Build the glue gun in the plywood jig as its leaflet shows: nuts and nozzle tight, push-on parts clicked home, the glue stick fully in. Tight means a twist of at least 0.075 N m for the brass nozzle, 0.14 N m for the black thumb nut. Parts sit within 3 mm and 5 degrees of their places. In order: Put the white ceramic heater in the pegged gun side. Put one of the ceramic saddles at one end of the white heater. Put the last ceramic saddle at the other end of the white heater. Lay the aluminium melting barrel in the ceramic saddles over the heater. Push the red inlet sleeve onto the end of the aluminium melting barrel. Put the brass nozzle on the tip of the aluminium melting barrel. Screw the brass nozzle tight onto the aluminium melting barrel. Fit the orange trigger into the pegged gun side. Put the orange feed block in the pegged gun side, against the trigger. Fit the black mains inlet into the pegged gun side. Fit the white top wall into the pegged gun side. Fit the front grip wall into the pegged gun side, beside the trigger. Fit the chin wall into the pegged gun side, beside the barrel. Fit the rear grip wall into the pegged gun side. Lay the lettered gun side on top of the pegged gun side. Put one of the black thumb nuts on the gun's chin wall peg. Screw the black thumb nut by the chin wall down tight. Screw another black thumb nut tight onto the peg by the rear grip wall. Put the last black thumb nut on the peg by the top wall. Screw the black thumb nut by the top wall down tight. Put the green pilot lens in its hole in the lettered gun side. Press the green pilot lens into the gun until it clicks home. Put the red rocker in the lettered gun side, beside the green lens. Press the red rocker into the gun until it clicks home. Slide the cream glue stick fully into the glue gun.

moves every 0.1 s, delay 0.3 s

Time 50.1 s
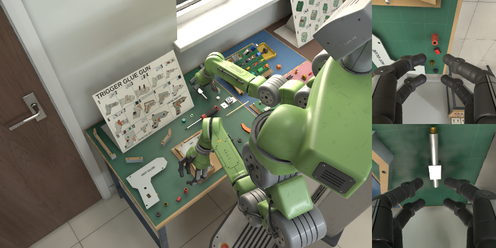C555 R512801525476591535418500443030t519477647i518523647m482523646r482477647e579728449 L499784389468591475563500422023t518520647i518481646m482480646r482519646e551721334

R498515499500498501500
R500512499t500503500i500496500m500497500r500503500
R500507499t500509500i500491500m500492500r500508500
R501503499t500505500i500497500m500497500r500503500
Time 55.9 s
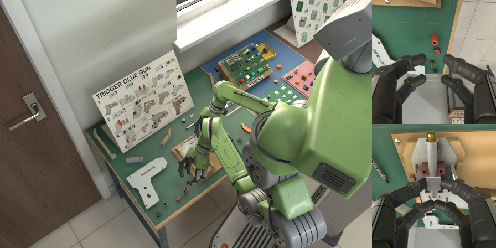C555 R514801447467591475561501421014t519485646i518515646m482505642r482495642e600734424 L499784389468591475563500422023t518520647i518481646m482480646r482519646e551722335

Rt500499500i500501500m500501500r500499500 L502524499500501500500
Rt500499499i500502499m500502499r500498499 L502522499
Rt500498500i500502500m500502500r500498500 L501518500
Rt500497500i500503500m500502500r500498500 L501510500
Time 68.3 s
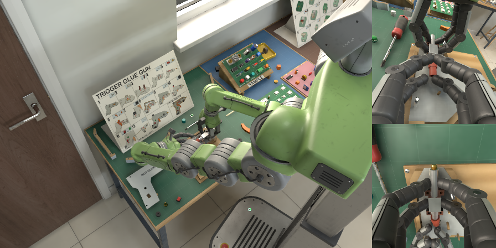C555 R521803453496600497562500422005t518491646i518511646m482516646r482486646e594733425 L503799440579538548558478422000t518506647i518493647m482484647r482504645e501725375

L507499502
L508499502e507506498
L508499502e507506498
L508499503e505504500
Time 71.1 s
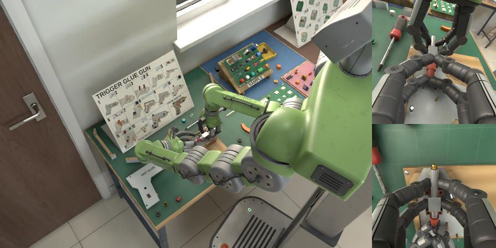C555 R521803453497600497562500421005t519491646i518511646m482515646r482485646e594733425 L506799441578539549559478423000t518506646i518493646m482486646r482500641e507730372

hold
hold
L516503505
L517504505
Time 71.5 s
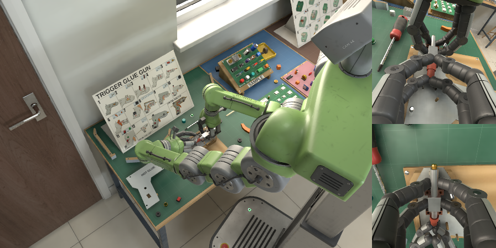C555 R521803453497600497562500421005t519491646i518511646m482515646r482485646e594733425 L506799441578540549560478423000t518506646i518493646m482485645r482500640e508731372

L517504506
L518504507
hold
hold
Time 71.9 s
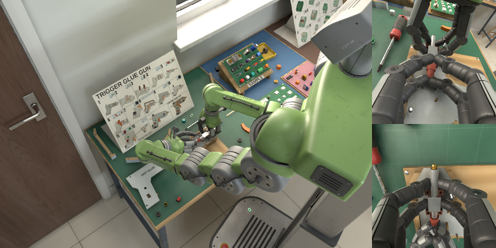C555 R521803453497600497562500421005t519491646i518511646m482515646r482485646e594733425 L506799441578540549560478423000t518506646i518493646m482485645r482500640e508731372

L519504506
L520504506
L520505507
L521505507
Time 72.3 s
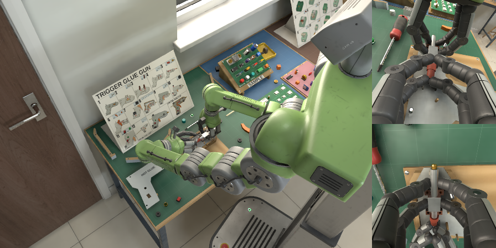C555 R521803453497600497562500421005t519490646i518511646m482515646r482485646e594733425 L506799441577540549560478423000t518506646i518493646m482485645r482500639e508731372

Rt500516492i500475487r500527487
hold
hold
L511504500
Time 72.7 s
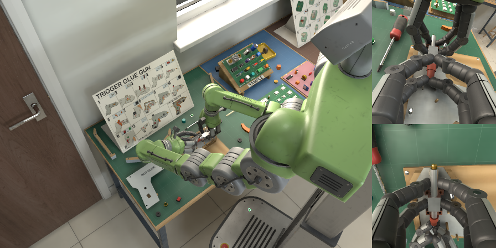C555 R521803453497600497562500421005t519490646i518511646m482515646r482485646e594733425 L506799441577541549560478423000t518506646i518493646m482485645r482500639e509732371

L503504494
L500504491
L498504490
L498505491
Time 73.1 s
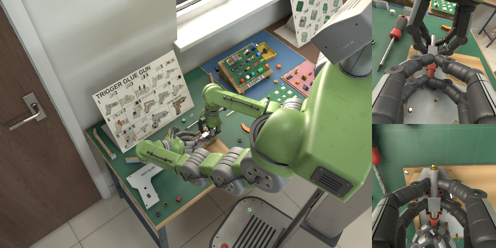C555 R521803453497600497562500421005t519490646i518511646m482515646r482485646e594733425 L506799441578540549560479423000t518506646i518493646m482485646r482500640e509732371

L499505492
Rm501475487r501526487
hold
hold
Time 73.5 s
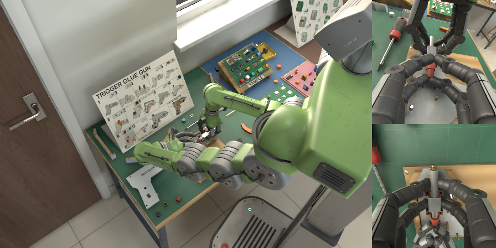C555 R521803453496600496562500421005t518490646i518511646m482515646r482486646e594733425 L505799440579537549559479422000t518506646i518493646m482484647r482499642e504728373

L501502495
L503499497498500500500
L504497498499500500500
L504495500500499501500i500503499
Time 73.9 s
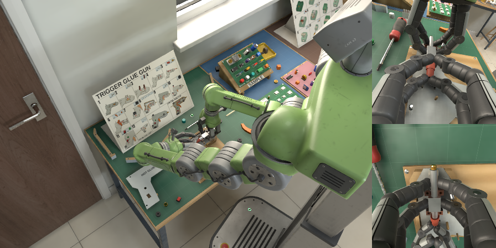C555 R521803453496600496562499422005t518490646i518511646m482516646r482486646e594733425 L505799440579537549559479422000t518506646i518493646m482483647r482500642e505729372

R500500499 L504495503498499505500t500502499i500499499m500502499r500504501
L504495505496500509500t500509500i500492500m500498500r500510501
L504496505496500511500t500513501i500487501m500495501r500513502
L504496505497501512500i500489501r500511501
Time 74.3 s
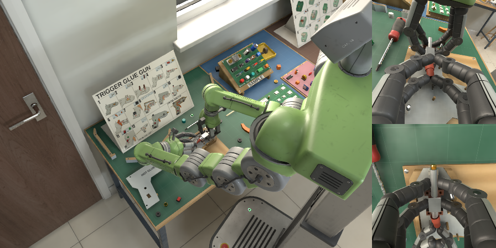C555 R521803452496600496562499422005t518490646i518511646m482516646r482486646e594733425 L506798440578540549559479422000t518507646i518493646m482487645r482504645e510733369

L504497504497501512500
L505497503497501512500t500501500i500498500r500503500
L506498502497501512500
L507499502497502512500t500499500
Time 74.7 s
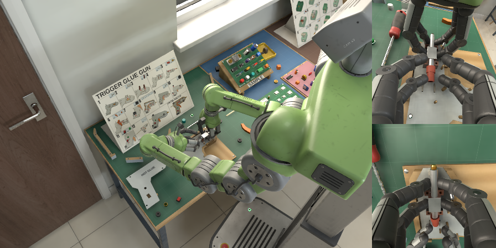C555 R521803452496600496562499422005t518490646i518511646m482516646r482486646e594733425 L507797442571554546561484423021t518519647i518482647m482483646r482516646e517736367

L507500503496501512500i500501500
Rt499516492i501476488m501474488r501525488 L506501502497501511500t500499500
L504501501498501507500
hold
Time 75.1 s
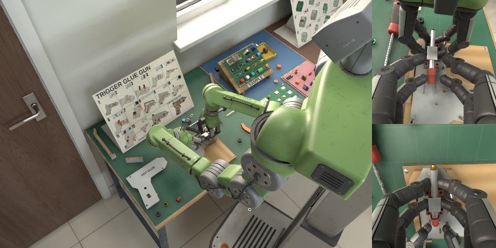C555 R521803452496600496562499421005t518490646i518511646m482516646r482486646e594733425 L509797443561567541562491422022t518519647i518481647m482482646r482518646e524738364

hold
hold
hold
hold
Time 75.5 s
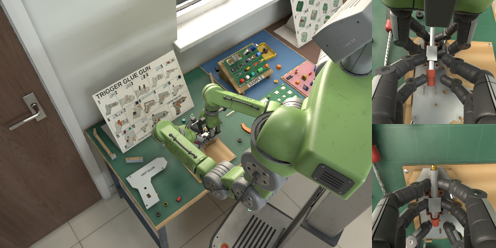C555 R521803453496600496562499421005t518490646i518511646m482516646r482486646e594733425 L510798443556573539562494422021t518518647i518482647m482482646r482518646e527739363

hold
L501500499
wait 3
L499501501
L498503502501500500500
L499504502
L501505500
L501504500
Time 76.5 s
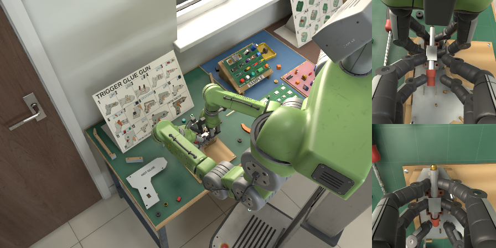C555 R521803453496600496562499421005t518490646i518511646m482516646r482486646e594733425 L510798443556573539562494422021t518518647i518482647m482482646r482518646e527739363

L501504500t500497500i500503500m500502500r500498500
Lt500495500i500505500m500504500r500496500
L501501499t500495500i500505500m500504500r500496500
Lt500495500i500505500m500504500r500496500
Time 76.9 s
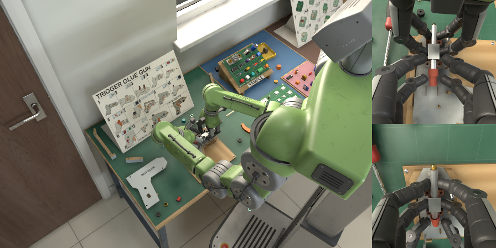C555 R521803453496600496562499421005t518490646i518511646m482516646r482486646e594733425 L510800444556573539562495422020t518518647i518482647m482482646r482518646e526739364

Lt500495500i500505500m500504500r500495500
Lt500495500i500505500m500505500r500495500
Lt500495500i500505500m500500499r500501500
L501501500t500495500i500506500m500500499
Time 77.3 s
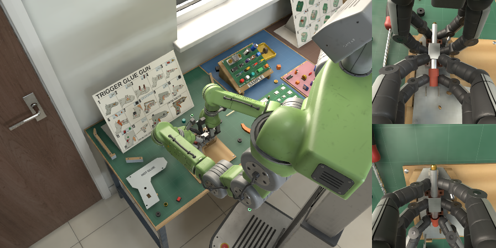C555 R521803453496600496562499421005t518490646i518511646m482516646r482486646e594733425 L510801444556573539562495422008t518512647i518488647m482486647r482514647e526739364

Lt500499499i500503498m500505498r500495498
Lt500495497i500509495m500512496r500486495
Lt500494496i500509494m500513496
L500499499501499498500t500498499i500503499m500505499r500494498
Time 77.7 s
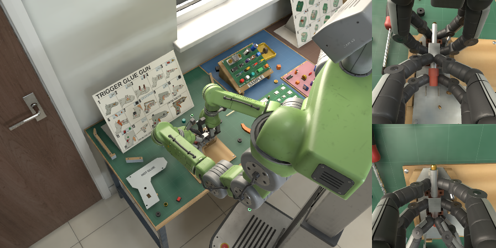C555 R521803453496600496562499421005t518490646i518511646m482516646r482486646e594733425 L510801444556573539562495422000t518506647i518492647m482486646r482514647e526739364

L500498498502499496500
L499498499503500495500
L499497499503500495500
L499497499502500496500
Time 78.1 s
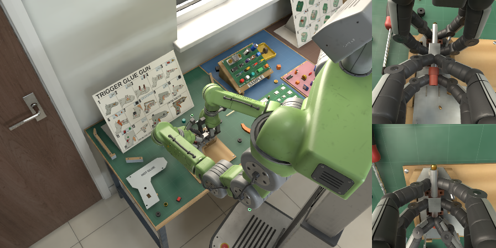C555 R521803453496600496562499421005t518490646i518511646m482516646r482486646e594733425 L510801444557572540562495422000t518506646i518493646m482488646r482511646e526739364

L500498500502500497500
L500498500502500497500
L501498500503499497500
L501499500503499497500
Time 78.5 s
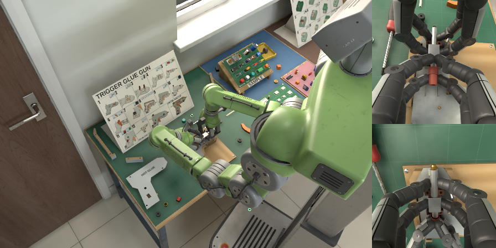C555 R521803453496600496562499421005t518490646i518511646m482516646r482486646e594733425 L509800444561567543562493422000t518506646i518493646m482487647r482511646e524738364

L502499500503500497500
L502498501503500497500
L501499501502500497500
hold
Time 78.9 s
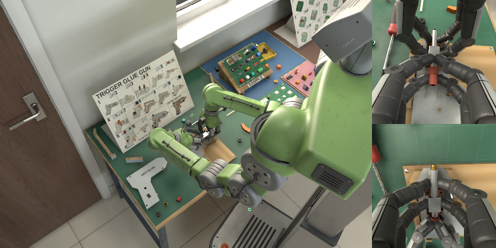C555 R521803453496600496562499421005t518490646i518511646m482516646r482486646e594733425 L510800444564562546562493422000t518506646i518493646m482487647r482511646e523738364

hold
hold
hold
L503499501
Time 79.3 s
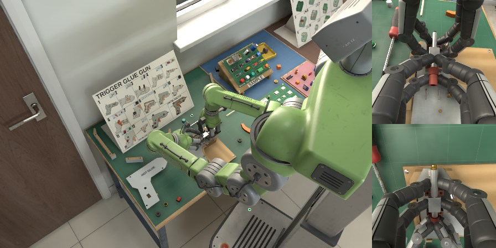C555 R521803453496600496562499421005t518490646i518511646m482516646r482486646e594733425 L510800444566559547562493422000t518506646i518493646m482488647r482511646e522738365

L504500501
L504500502
L504500502
hold
hold
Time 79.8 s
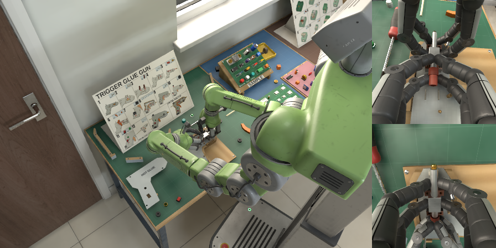C555 R521803453496600496562499421005t518490646i518511646m482516646r482486646e594733425 L510800444566559547562493422000t518506646i518493646m482488647r482511646e522738365

hold
L503499502
L504499503
hold
L505499503
hold
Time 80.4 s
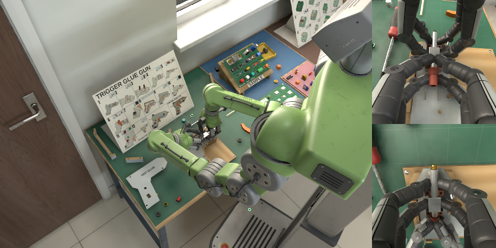C555 R521803453496600496562499421005t518490646i518511646m482516646r482486646e594733425 L510801444566559547562493422000t518506646i518493646m482488646r482511646e522738365

hold
hold
hold
L505499503
hold
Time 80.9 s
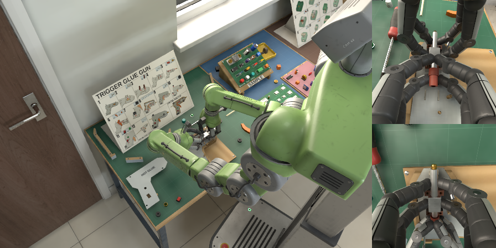C555 R521803453496600496562499421005t518490646i518511646m482516646r482486646e594733425 L511801445566559547562493422000t518506646i518493646m482488646r482512646e522738365

L506499503
hold
L505499503
hold
Rt501516492i499475487m499474487
hold
L506499504
hold
L506498504
hold
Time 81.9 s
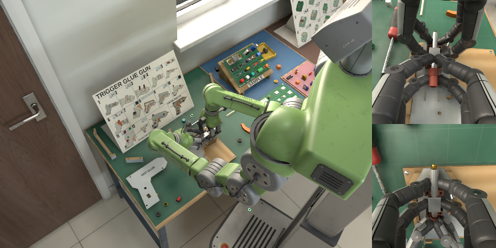C555 R521803453496600496562499421005t519490646i518511646m482515645r482486646e594733425 L511801445566559547562493422000t518506646i518493646m482487646r482512646e522738365

L503499502
hold
hold
hold
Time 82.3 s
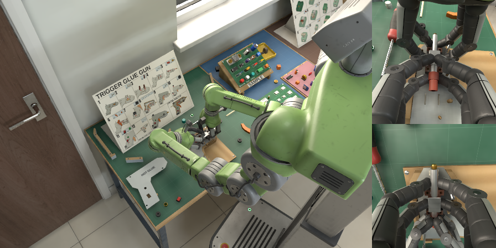C555 R521803453496600496562499421005t519490646i518511646m482515645r482485646e594733425 L512800446566559547562493422000t518506646i518493646m482486647r482513647e523738366

L503499501t500499499
L502499500501501500500t500502500i500499500m500504499r500496499
L501499500t500507500i500493500m500499499r500501499
L500499500t500510501i500489501m500496500r500505500
Lt500509501i500490501m500495500r500505500
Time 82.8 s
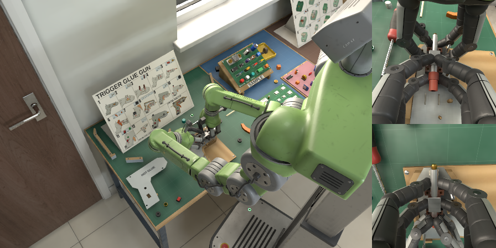C555 R521803453496600496562499421005t519490646i518511646m482515645r482485646e594733425 L512801446566559547562493422000t518507646i518493646m482486647r482513647e523738366

L500499499r500504500
L500499498i500497500r500503500
L499498498
L498496498499500499500r500500501
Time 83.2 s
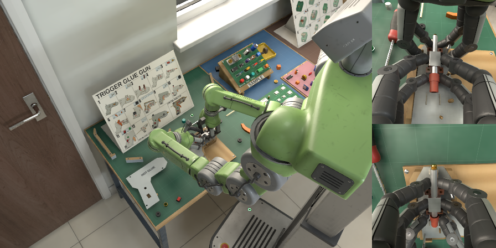C555 R521803453496600496562499421005t519490646i518511646m482515645r482486646e594733425 L511800446566559546561494421019t518518647i518483647m482482647r482518646e522738366

L497493497498500499500r500499500
L494493494498500497500m500501500
L491494492498500496500t500496500i500503500m500503500r500497500
L488496491498500496500t500494500i500506500m500505500r500495500
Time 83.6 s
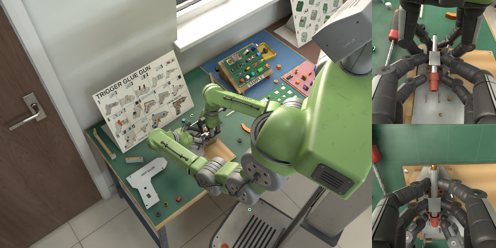C555 R521803453496600496562499421005t519490646i518511646m482515645r482486646e594733425 L510799445567559546561492421021t518518647i518482647m482481647r482519647e521737366

L488500491499500497500t500494500m500505500r500495500
L492501494500500498500t500494500i500506500m500506500r500494500
Lt500494500i500506500m500506500r500495500
L501500499t500494500i500506500m500506500r500495500
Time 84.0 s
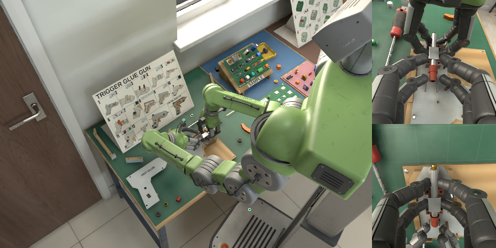C555 R521803453496600496562499421005t519490646i518511646m482515645r482486646e594733425 L506797442570556545561487422011t518513647i518486647m482485647r482515647e517735367

L502501499t500495500i500506500m500506500r500494500
L501502499i500505500m500506500r500494500
L500504499t500496498i500505498m500504498r500496498
L501504500t500494497i500507496m500506497r500495497
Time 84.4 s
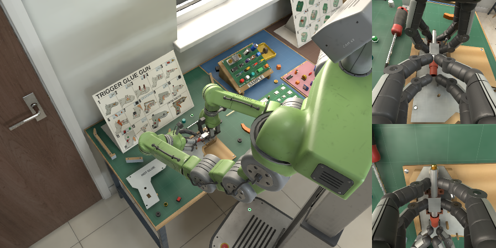C555 R521803453496600496562500421005t519490646i518511646m482515645r482485646e594733425 L505798441570556545561487422000t518506647i518492647m482492647r482509647e516735367

L502503501
L503502502
L504502502
L506502502t500496498i500506498
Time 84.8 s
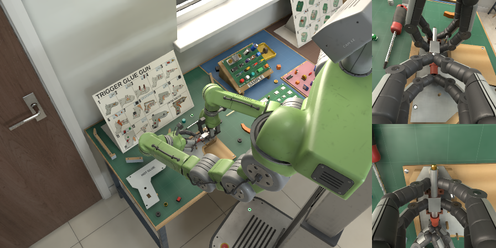C555 R521803453496600496562500421005t519490646i518511646m482515645r482486646e594733425 L505799441570556545561487422000t518505647i518493647m482493647r482508646e516735367

L506501503
hold
L505502502t500497498
hold
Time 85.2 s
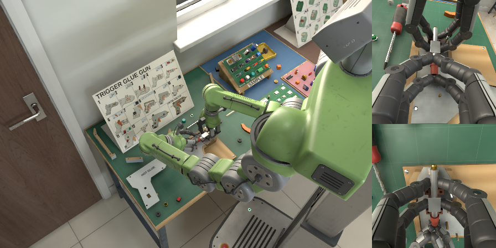C555 R521803453497600497562500421005t519490646i518511646m482515645r482485646e594733425 L505799442570556544561487422000t518505647i518493647m482493646r482508646e516735368

Li500505497m500505498
L505501502500500499500
L506502502i500505498
L507503503i500505498
L508503503
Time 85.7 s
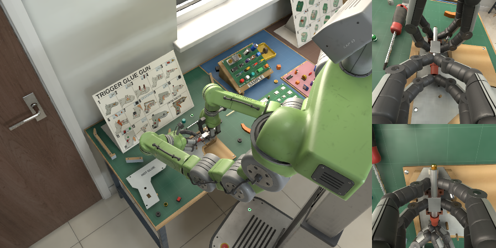C555 R521803453497600497562500421005t519490646i518511646m482515645r482485646e594733425 L505800442570556544561487422000t518505646i518493647m482493646r482508646e516735368

L509502504i500505498
Lt500497499
hold
hold
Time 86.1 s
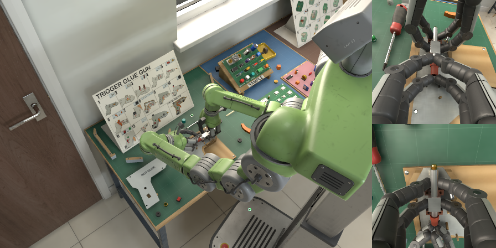C555 R521803453497600497562499421005t519490646i518511646m482515645r482485646e594733425 L506800442570556544560486421000t518505646i518493647m482493646r482509646e516735368

L507502503
L508502504i500504498
Rt499516492i501475487m501475488r501525488
L509502505
Lt500498498
hold
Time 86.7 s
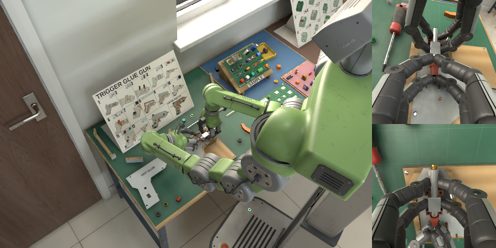C555 R521803453497600497562500421005t519490646i518511646m482515645r482485646e594733425 L506800442570556544560486421000t518505646i518493647m482493646r482509646e516735368

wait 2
L505502502
Rt500512494i501481491m501481492r501520492 L502501499
R498499498t500504499i500493498m500493498r500507498 L501500498
R499498498t500499500i500501500m500501500r500499500 L499498497
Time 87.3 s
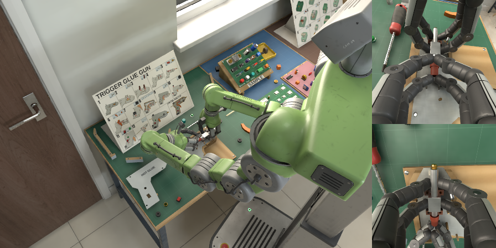C555 R521803453497600497562500421005t518490646i518511646m482515645r482485646e594733425 L506800442570556544560486421000t518506646i518493646m482493646r482509646e516735368

R499498499t500499500i500501500r500499500 L498495497
R499498499t500499499i500501499m500501499r500499499 L497490497
Rt500498499i500502499m500501499r500498499 L497482497499500502500
Rt500493500i500507500m500505500r500495500 L495475498497500506500
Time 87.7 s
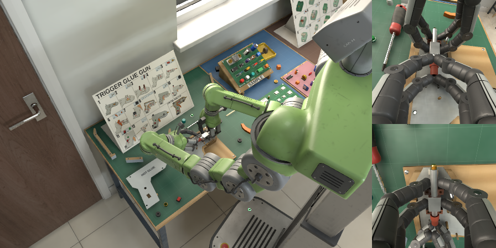C555 R521803453496600496562499421009t518488646i518513647m482517646r482483647e594733425 L506799442570556544560486421000t518506646i518493646m482492647r482509647e516735368

Rt500490501i500509501m500509501r500492501 L489468499493500512500t500503500i500498500m500501499r500499499
R501498500m500507501r500495501 L482465498488501518500t500513501i500488501m500490501r500510501
R501494500i500504500m500502501r500498500 L473461498485500524500t500519501i500482501m500484501r500516501
R501489500m500498500 L468459497483500527500m500485500e499486514
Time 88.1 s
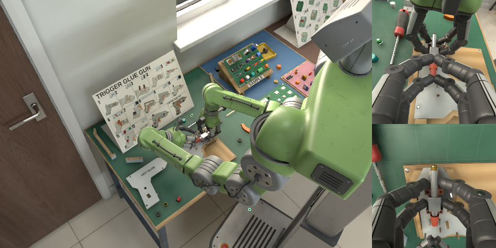C555 R521802453496600496562499421022t518481646i518519647m482522646r482479646e594732425 L502790441565564542562488422000t518507646i518493646m482494646r482507646e519735365

R500481499 L465459497482500528500t500507500
R499474497500501501500t500502500i500497500m500498500r500503500 L466462497482500527500
R494471488500505505500t500502499i500497499m500498499 L470467498484500524500
R488475477500509510500t500508498i500488497m500489497r500511497 L475472498486501521500t500499500i500501500
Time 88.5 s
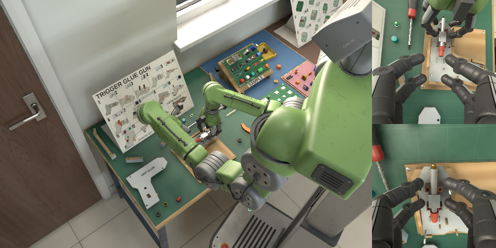C555 R521799453496600496562499421029t518478647i518523647m482524646r482477646e594732425 L491776439540588526565493425032t518525647i518477647m482479647r482521647e520731368

R480484464500512514500t500501500i500499500m500500501r500501500 L480476498489501517500
R475493455499515516500t500505499i500493498m500493499r500507498 L485481498491500513500
R471501450497516518500t500497501i500504501m500502501r500496501 L491489498495500508500t500499500
R470505448496516520500i500504501
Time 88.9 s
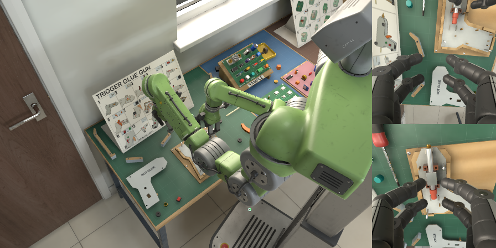C555 R515788444483599498552507415017t518483646i518515645m482518645r482484645e599730422 L477763438507600505567499425033t518524647i518476647m482477647r482523647e519722377

R470506448495516520500m500503501
R470506448495515520500r500498501
R469506448494514521500
R469506447492514521500
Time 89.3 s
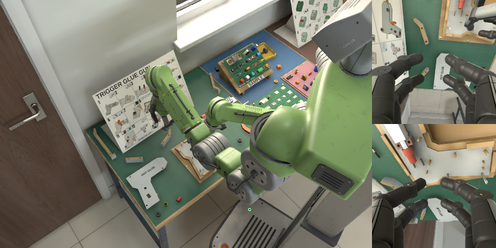C555 R504789426461592500531514406022t518481646i518518646m482519646r482481646e605732420 L474760437500600500567500425031t518523647i518476647m482477647r482523647e519720379

R471508447491514521500
R472510447491512520500
R474510448493508516500
R477510451495505511500
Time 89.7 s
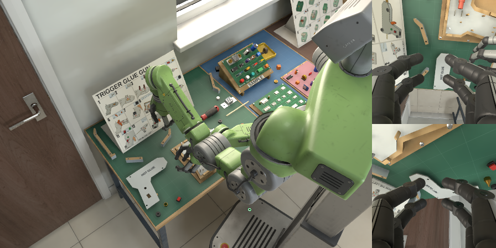C555 R489791402435576504503509400024t518480646i518520646m482519646r482480647e604737418 L474760437500600500567500425031t518523647i518476647m482477647r482523647e519721379

R481509457
R484509463499500502500
R487507470
R490506477
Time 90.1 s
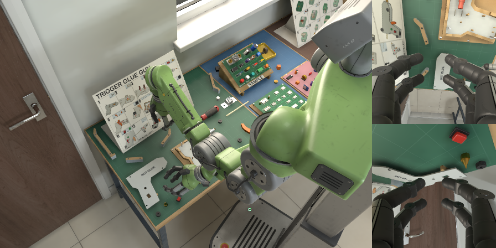C555 R478795382424565506494501400024t518480646i518520646m482519646r482480647e594739412 L474760437500600500567500425031t518523647i518476647m482477647r482523647e519721379

R495503487
hold
hold
hold
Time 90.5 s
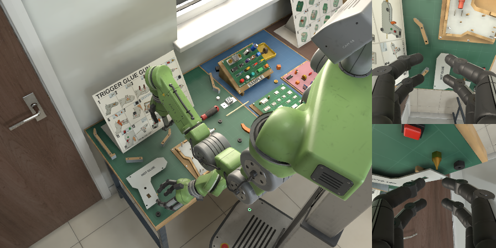C555 R474798372423564505494501400024t518480646i518520646m482519646r482480647e586738407 L474760437500600500567500425031t518523647i518476647m482477647r482523647e519721379

R501499500
hold
hold
hold
hold
